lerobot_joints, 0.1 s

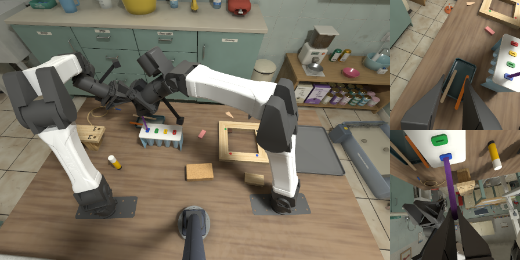R joints 56 27 69 33 69 -17, 322 180 191, 11 80 -59, -99 12 -1, 9. L joints -14 26 83 75 46 81, 453 243 155, 12 -69 -71, -99 -13 -4, 36. Camera -86 -1 637, 60 -1 -80, -2 -100 0
{"right_j1.pos": 56.3, "right_j2.pos": 26.6, "right_j3.pos": 69.5, "right_j4.pos": 33.4, "right_j5.pos": 69.3, "right_j6.pos": -17.1, "right_grip.pos": 12, "left_j1.pos": -13.9, "left_j2.pos": 25.6, "left_j3.pos": 83.5, "left_j4.pos": 74.6, "left_j5.pos": 45.7, "left_j6.pos": 81.1, "left_grip.pos": 48}

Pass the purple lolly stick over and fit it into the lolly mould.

{"right_j1.pos": 56.3, "right_j2.pos": 26.6, "right_j3.pos": 69.6, "right_j4.pos": 32.7, "right_j5.pos": 69.4, "right_j6.pos": -16.8, "right_grip.pos": 0, "left_j1.pos": -14.0, "left_j2.pos": 25.6, "left_j3.pos": 83.5, "left_j4.pos": 74.6, "left_j5.pos": 45.7, "left_j6.pos": 81.1, "left_grip.pos": 48}
